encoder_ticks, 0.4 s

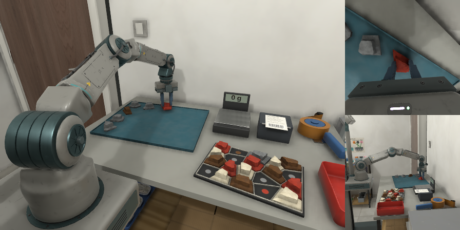R joints -17 68 -37 50 36 71 -52, 753 34 41, 0 0 -100, 64 -77 0, 34. Torso joints 524. Base. Camera -179 -363 455, 84 33 -43, 36 -93 -1
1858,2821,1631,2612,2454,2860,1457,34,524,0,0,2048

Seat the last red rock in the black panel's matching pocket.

1838,2699,1592,2850,2463,2788,1499,0,525,0,0,2048
